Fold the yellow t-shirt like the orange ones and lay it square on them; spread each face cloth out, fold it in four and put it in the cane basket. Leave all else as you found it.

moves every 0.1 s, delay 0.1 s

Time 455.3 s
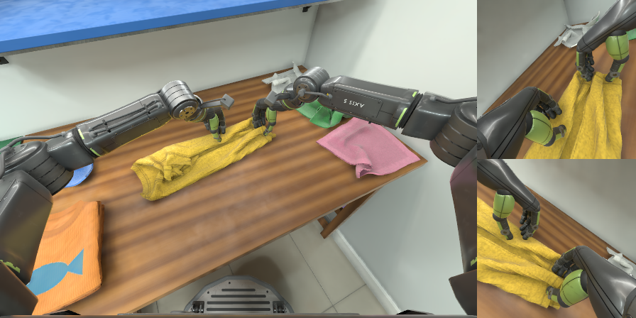C552 R518617369487598488446503584028t515525624i521569626m504568626r487569622l473571610e592557302 L485617363520598493483496401020t515470624i521436625m504436625r488435622l472433610e408576298 E500552

L500502499
hold
L500501499
hold
Lt499500500
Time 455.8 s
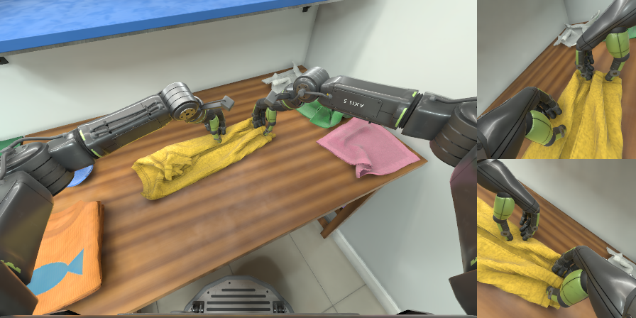C552 R518617369487598488446503584028t515525624i521569626m504568626r487569622l473571610e592557302 L485618363520598493483496401020t515471624i521436625m504436626r488435622l472433610e408576298 E500552

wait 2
Rt500505500i500493500m500494500r500495500l500495500 L500500499t500501500m500499500
hold
Rt500505500i500493499m500494499r500495500l500495500 L501500499
Rt500504500i500493499m500494499r500495500l500494500
Rt500504500i500494500m500494500r500495500l500494500 L500501499
Rt500504500r500495500l500494500
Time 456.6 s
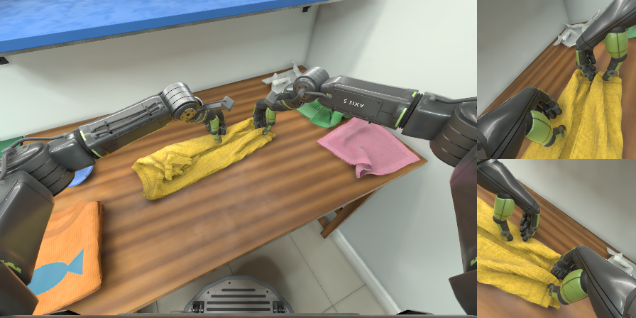C552 R518617369487598488446503584013t515531624i521559625m504560625r487562622l472563610e592557302 L485618363520598493483496401020t515471624i521436625m504436625r488435622l472433610e408576298 E500552

Rt500505500i500495500m500495500r500495500l500494500
Rt500505500i500494500m500494500r500495500l500494500
Rt500505500i500494500r500495500l500494499
Rt500505500i500494499m500494500r500495500l500494499
Rt500505500i500494499m500494500r500495500l500494500 Lm501498500
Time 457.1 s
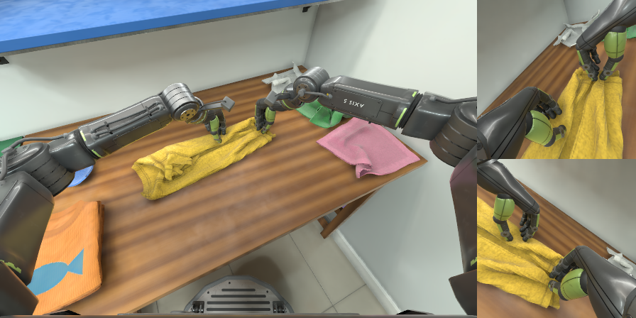C552 R518617369487598488446503584000t515537625i521553626m504552626r487555622l472554609e592557302 L485618363520598493483497401020t515471624i521436625m504436625r488435622l472433610e408576298 E500552

Rt500507499r500495500
Ri500497499m500498499r500495500 Lr500499500
Rt502520492i498489496m501494496 Lm500499501
Rt504534483i497480491m501490493
Rt507543475i497475487m501487492 Lm499499501
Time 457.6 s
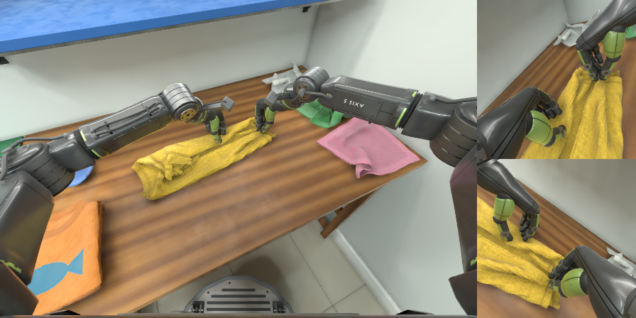C552 R518617369487598488446503584000t514538625i521551626m504550627r487547622l472548610e592557302 L485619363520598493483496401020t515471624i521436625m505435625r488435621l472433610e408577298 E500552

Rt507543475 L501501499m499499501
hold
L500500499
Lt500500501m500498502
L500501499
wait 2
Lr500501500
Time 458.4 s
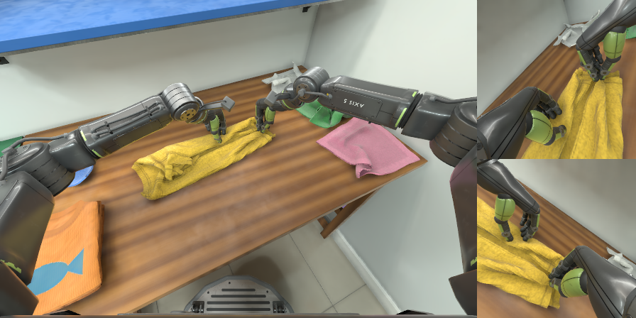C552 R518617369487598488446503584000t514541624i522550626m505550626r487547622l472548609e592557302 L485618364520598493483497401019t515471624i521436625m504436625r488435621l472433610e408577298 E500552

R500499499 Lt500500499
L500501499m500497501
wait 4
R500494498500501499500
R500489497500502498500
R500484495501503498500 Lm500496501
R501482493501504498500
R502483491501505498500
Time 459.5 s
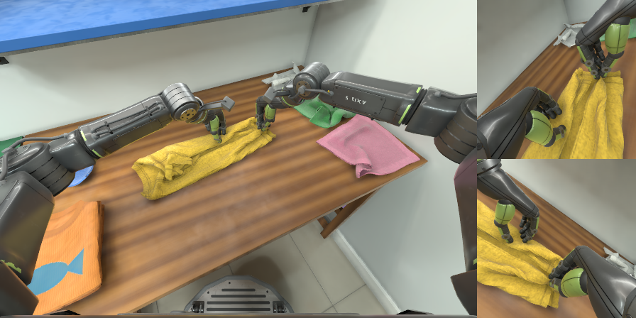C552 R518613368489599489448503585000t514541624i522550626m505550626r487547622l472548609e593554302 L485618364520598493483497401020t515471624i521436625m504436625r488435621l472433610e408577298 E500552

R503485490501505498500
R505487486501504499500
R506488483502503499500 Lm499497501
R507491481502503499500
R507493480502503500500
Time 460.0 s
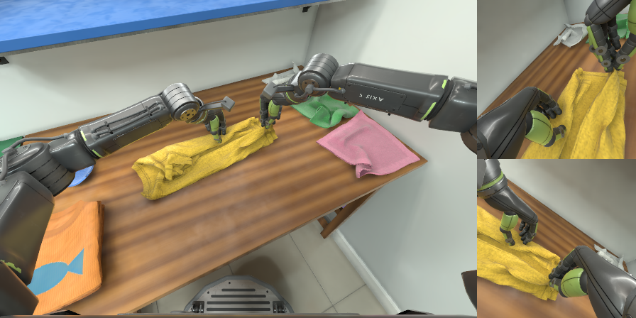C552 R521605362491599493455502589000t514541624i522550626m505550626r487547622l472548609e598549299 L485618364520598493483497401020t515471624i521436625m504436625r488435621l472433610e408577298 E500552

R507496481502502500500 L500500499t500500501
R507499482502501500500
R507502482502500501500 L500501499m500497502
R507505482503500502500
R506507484503500501500
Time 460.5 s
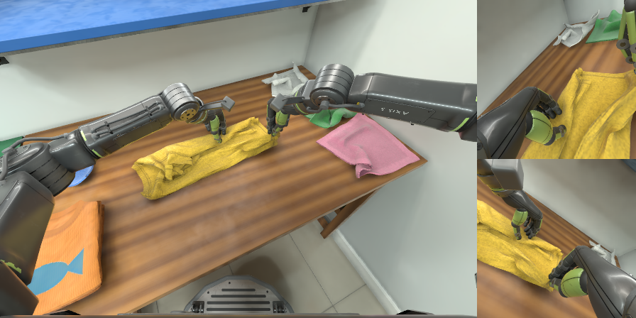C552 R525604353490599497458498591000t514541624i522550626m505550626r487547622l472548609e606548293 L485618364520598493483497401020t515470625i521436625m504436625r488435621l472433610e408577298 E500552

R505508487502500501500
R503507490502500501500 Lt500501499
R502505493 L500501499
R501503496 Lm500496501
R500500498
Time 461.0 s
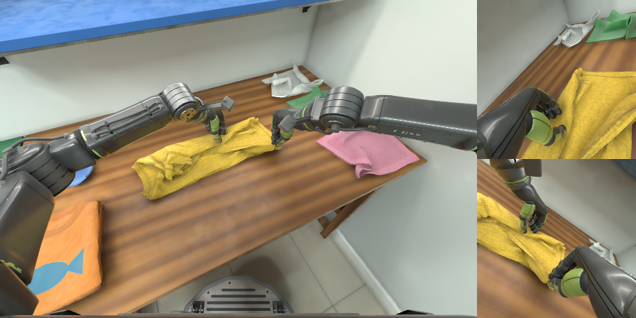C552 R527608347488599502458493591000t514541624i522550626m505550626r487547622l472548609e611551288 L485618364520598493483497401020t515471624i521436625m504436625r488435621l472433610e408577299 E500552

hold
hold
R501500497501500501500
R502502494
R503504491501500501500 L500500499m500497502
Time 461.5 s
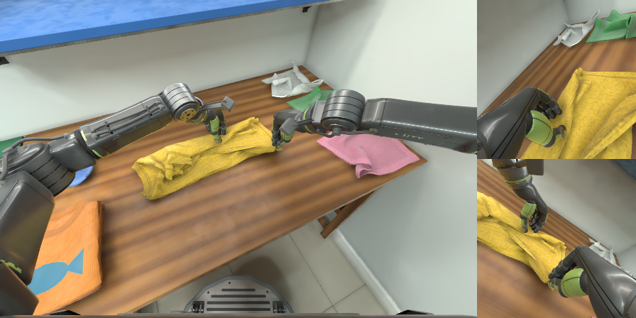C552 R528609346487599502458493591000t514541624i522550626m505550626r487547622l472548609e611552287 L485618364520598493483497401020t515471624i521436625m504435625r488435621l472433610e408577298 E500552

R504504489502500501500 Lt500500501
R505505488502500501500
R504505488502500501500 L500501499
R504505488502500501500e505501493
R504505488e505501493
